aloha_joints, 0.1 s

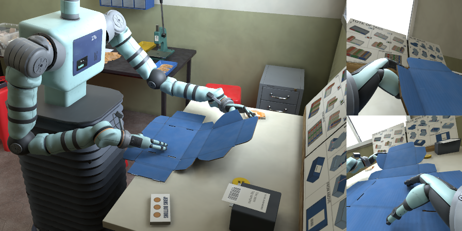R joints -8 8 -18 123 44 -52 55, 384 -49 798, 13 84 -52, 98 -17 -3, 81, tips 13 -11 103, 18 89 104, 6 91 105. L joints 40 15 -4 60 109 -38 -16, 670 113 850, 27 -88 -39, -92 -11 -38, 81, tips 13 11 103, 18 -89 104, 3 -90 105. Torso joints 221. Base. Camera 802 -1000 1462, -30 83 -47, 94 35 2
[0.704, 0.270, -0.076, 1.048, 1.895, -0.658, -0.280, 1.00, 0.013, 0.011, 0.103, 0.018, -0.089, 0.104, 0.003, -0.090, 0.105, -0.144, 0.142, -0.315, 2.143, 0.771, -0.914, 0.965, 1.00, 0.013, -0.011, 0.103, 0.018, 0.089, 0.104, 0.006, 0.091, 0.105, 0.221, 0.000, 0.000, 0.000]

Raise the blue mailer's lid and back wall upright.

[0.701, 0.282, -0.075, 1.114, 1.927, -0.750, -0.350, 1.00, 0.014, 0.011, 0.103, 0.018, -0.089, 0.104, 0.003, -0.090, 0.105, -0.141, 0.139, -0.313, 2.133, 0.775, -0.940, 0.985, 0.91, 0.013, -0.011, 0.103, 0.018, 0.089, 0.104, -0.006, 0.084, 0.107, 0.221, 0.000, 0.000, 0.000]
